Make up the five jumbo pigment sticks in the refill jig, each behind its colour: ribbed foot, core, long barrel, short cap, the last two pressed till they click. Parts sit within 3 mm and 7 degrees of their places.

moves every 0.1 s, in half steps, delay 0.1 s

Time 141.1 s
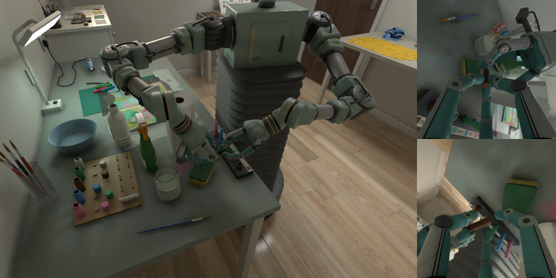C540 R500627388552585510442526577035t500474646i522513646m478512646e425568437 L511622390415551487452415477009t500511646i511493646m489493646e625600427

R490478500 L517488507501498491500
R476462495 L529480511506498477500
R453452483503506507500 L534476514514494453500
R431456473506514512500 L529478518519492432500t500490495i488508493m511505494
R404464459509526521500 L524480517521488419500t500489495i486509492m513506493
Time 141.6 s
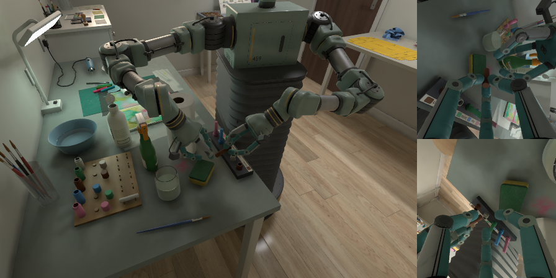C540 R494621386550586510443524579035t500474646i522513646m478512646e424566438 L516620392427567489438428471009t500511646i511493646m489493646e626591424

R385474452513536529500 L524484515520486414500t500488494i485510491m515507492
R376488450514544535500 L526488516520484414500t500487493i484510490m515508491
R375500452514550539500 L527494517518486417500
R374516456511552540500 L530506517512488435500
R377530459508554540500 L527514517507492456500
